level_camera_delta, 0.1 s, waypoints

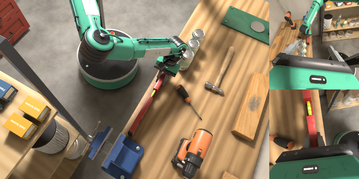R 178 911 451, -20 91 -37, -87 1 49, 22. L 274 571 813, -42 53 -74, -75 25 61, 110. Camera 937, 5 91 40, 100 -5 0

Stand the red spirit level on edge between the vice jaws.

R501494500500500499478 L501500500
